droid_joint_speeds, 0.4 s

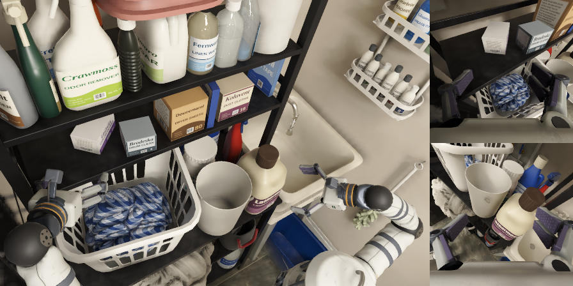R joints 157 86 104 133 113 80 10, 315 -237 1132, 73 41 -55, 62 -73 28, 120. L joints 162 39 78 33 -51 -87 152, 520 326 1308, 71 -48 -51, -56 -83 0, 107. Torso joints 402. Camera 50 352 1989, 48 -41 -78, -53 -84 12

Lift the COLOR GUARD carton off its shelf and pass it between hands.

[0.00, 0.01, 0.00, 0.00, 0.00, 0.00, 0.00, 0.00, -0.44, 0.09, 0.31, 0.22, 0.09, 0.67, -0.14, 0.11, 0.001]
